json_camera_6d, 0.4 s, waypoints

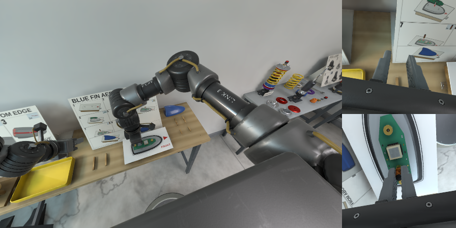R -169 150 607, 0 66 75, 33 71 -62, 9. L -441 125 531, -8 -1 100, 99 -9 8, 28. Base. Camera 627, 0 -66 -75
{"right": {"position": [-0.169, 0.150, 0.607], "rotation": [0.943, -0.249, 0.222, 0.333, 0.707, -0.624], "gripper": 0.009}, "left": {"position": [-0.441, 0.125, 0.531], "rotation": [-0.089, -0.996, -0.012, 0.993, -0.090, 0.081], "gripper": 0.028}, "base": [0.000, 0.000, 0.000]}

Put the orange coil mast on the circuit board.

{"right": {"position": [-0.168, 0.150, 0.609], "rotation": [0.840, 0.408, -0.358, -0.543, 0.630, -0.556], "gripper": 0.008}, "left": {"position": [-0.441, 0.124, 0.532], "rotation": [-0.089, -0.996, -0.012, 0.993, -0.090, 0.080], "gripper": 0.029}, "base": [0.000, 0.000, 0.000]}
